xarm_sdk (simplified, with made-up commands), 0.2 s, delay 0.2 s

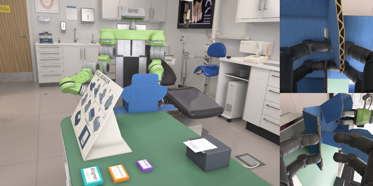R 612 -179 809, -13 91 -40, -6 40 92, 20, tips 18 -18 128, 18 19 130, -18 19 130, -18 -17 129. L 576 97 742, 2 0 -100, -14 99 0, 0, tips 18 8 127, 18 -3 127, -18 -7 128, -18 7 128. Base. Camera 1882 -159 1216, -96 12 -27, 12 99 3
right.set_servo_cartesian([612.2, -179.3, 809.0, 113.7, 0.0, -171.6])
right.set_gripper_position(137)
right.move_thumb(18.5, -17.6, 128.0)
right.move_index(18.4, 18.7, 130.0)
right.move_middle(-18.4, 18.7, 129.8)
right.move_ring(-18.4, -17.2, 128.5)
left.set_servo_cartesian([575.7, 97.2, 742.1, -179.7, 1.2, -171.9])
left.set_gripper_position(0)
left.move_thumb(18.2, 7.9, 127.1)
left.move_index(18.4, -3.3, 127.1)
left.move_middle(-18.4, -6.6, 127.9)
left.move_ring(-18.4, 7.1, 127.9)
base.move(0.0, 0.0, 0.0)

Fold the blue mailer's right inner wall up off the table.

right.set_servo_cartesian([613.3, -173.7, 811.7, 104.2, 0.3, -171.9])
right.set_gripper_position(190)
right.move_thumb(18.5, -21.8, 130.8)
right.move_index(18.4, 22.5, 131.1)
right.move_middle(-18.4, 22.4, 130.8)
right.move_ring(-18.4, -24.1, 131.8)
left.set_servo_cartesian([574.2, 97.1, 726.0, -179.9, 0.0, -172.0])
left.move_thumb(18.1, 5.0, 127.0)
left.move_index(18.4, 1.1, 125.4)
left.move_middle(-18.4, 1.0, 125.7)
left.move_ring(-18.4, -1.1, 125.7)
base.move(0.0, -0.1, 0.0)
